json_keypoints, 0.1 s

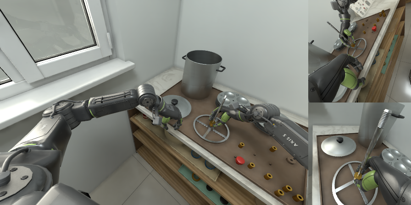R 594 -79 922, -19 35 -92, 92 39 -4, 21, tips 15 31 124, 23 66 125, 5 66 125, -10 43 56, -22 42 51. L 463 106 947, 0 0 -100, -57 82 0, 24, tips 15 -27 124, 24 -66 125, 6 -66 125, -10 -40 66, -21 -39 60. Base. Camera 101 33 1438, 67 29 -68, 40 -92 0
{"right": {"points": [616.7, -120.8, 1031.8, 575.4, -87.1, 922.4, 612.7, -71.2, 920.8], "thumb": [14.7, 30.7, 123.8], "index": [23.4, 66.2, 125.1], "middle": [5.4, 66.2, 125.0], "ring": [-10.1, 43.3, 55.8], "little": [-21.8, 41.8, 51.1]}, "left": {"points": [462.8, 105.5, 1067.0, 450.2, 123.8, 947.0, 475.3, 87.5, 946.9], "thumb": [15.0, -27.2, 124.3], "index": [23.8, -66.3, 125.3], "middle": [6.1, -66.3, 125.2], "ring": [-10.0, -40.0, 65.7], "little": [-21.5, -38.9, 59.7]}, "base": [0.0, 0.0, 0.000]}

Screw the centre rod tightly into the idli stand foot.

{"right": {"points": [617.0, -122.3, 1026.6, 582.8, -85.5, 916.8, 606.6, -75.3, 915.9], "thumb": [16.0, 50.0, 117.5], "index": [21.9, 56.6, 122.1], "middle": [5.3, 55.7, 121.0], "ring": [-10.2, 43.6, 55.5], "little": [-21.2, 40.9, 51.8]}, "left": {"points": [462.9, 105.6, 1066.9, 450.2, 124.2, 947.0, 475.5, 87.6, 946.9], "thumb": [15.1, -26.9, 124.3], "index": [23.9, -66.7, 125.5], "middle": [6.8, -66.7, 125.2], "ring": [-10.0, -40.1, 65.4], "little": [-21.1, -39.2, 60.1]}, "base": [-0.2, -0.1, 0.000]}
